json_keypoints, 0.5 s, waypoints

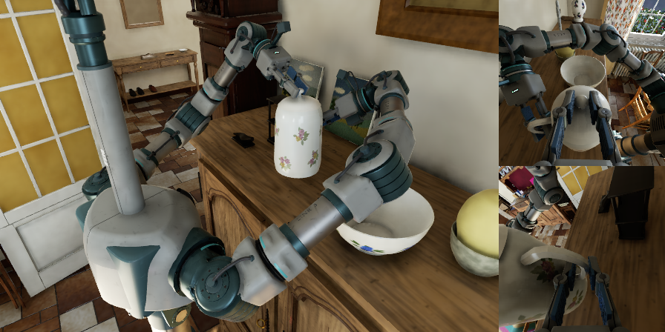R 523 -76 1508, -30 78 -55, 91 4 -42, 19. L 436 -78 1633, -16 -87 -46, -98 18 1, 22. Base. Camera -233 -557 1899, 61 61 -51, 69 -73 -4
{"right": {"points": [558.8, -168.9, 1574.3, 505.7, -76.4, 1516.0, 541.0, -74.8, 1499.5]}, "left": {"points": [455.5, 26.9, 1688.7, 415.1, -73.8, 1633.2, 456.7, -81.4, 1632.8]}, "base": [0.0, 0.0, 0.000]}

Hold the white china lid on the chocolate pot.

{"right": {"points": [559.0, -169.3, 1575.5, 513.3, -76.3, 1514.0, 531.3, -75.5, 1505.2]}, "left": {"points": [455.5, 27.0, 1689.0, 426.0, -75.6, 1633.4, 445.7, -79.2, 1633.2]}}
